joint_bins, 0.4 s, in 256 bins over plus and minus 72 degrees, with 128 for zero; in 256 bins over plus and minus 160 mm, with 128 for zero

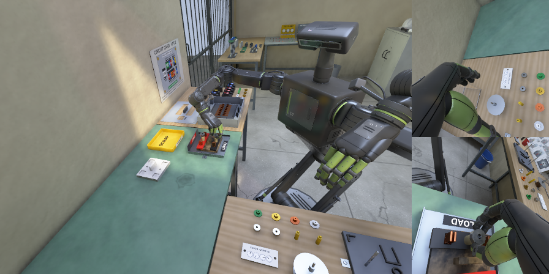R joints 97 57 -103 93 130 -79 -89, 420 -233 927, 3 0 -100, -48 88 -1, 21, tips 14 31 124, 25 66 125, 7 67 126, -10 43 56, -22 42 51. L joints 107 85 -55 120 96 -104 35, 337 373 1171, 0 0 -100, -100 0 0, 96, tips 15 12 123, 21 -106 124, 4 -106 125, -13 -107 122, -28 -104 102. Torso joints 382. Base. Camera 737 584 1537, -25 -78 -58, -93 36 -8

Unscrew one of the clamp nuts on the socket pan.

127 105 127 113 119 90 68 16 129 127 129 128 128 128 128 128 128 128 128 128 128 128 128 128 129 128 129 128 129 128 255 128 128 128 128 128 128 128 128 128 128 128 128 128 128 128 130 128 128 128
